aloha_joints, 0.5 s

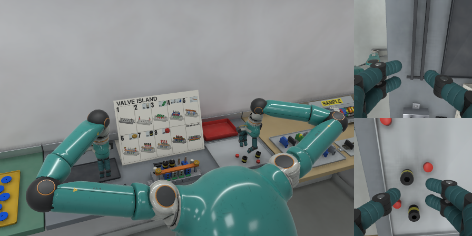R joints 113 101 -77 130 105 -85 53, 392 -304 91, 4 0 -100, 100 2 4, 31, tips 0 -24 145, 12 24 147, -12 23 146. L joints 144 112 -99 125 -68 97 42, 362 365 154, 0 0 -100, 100 0 0, 28, tips 0 23 145, 12 -22 147, -12 -23 147. Torso joints 393. Base. Camera -485 438 982, 76 -32 -57, -35 -94 7
[2.509, 1.957, -1.736, 2.190, -1.187, 1.697, 0.740, 0.22, 0.000, 0.023, 0.145, 0.012, -0.022, 0.147, -0.012, -0.023, 0.147, 1.971, 1.768, -1.339, 2.270, 1.831, -1.483, 0.933, 0.24, 0.000, -0.024, 0.145, 0.012, 0.024, 0.147, -0.012, 0.023, 0.146, 0.393, 0.000, 0.000, 0.000]

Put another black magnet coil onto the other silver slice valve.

[2.508, 1.956, -1.736, 2.189, -1.188, 1.697, 0.740, 0.23, 0.000, 0.022, 0.145, 0.012, -0.022, 0.147, -0.012, -0.023, 0.147, 1.864, 1.944, -1.369, 2.166, 1.817, -1.430, 0.630, 0.24, 0.000, -0.025, 0.145, 0.012, 0.024, 0.147, -0.012, 0.023, 0.146, 0.393, 0.000, 0.000, 0.000]
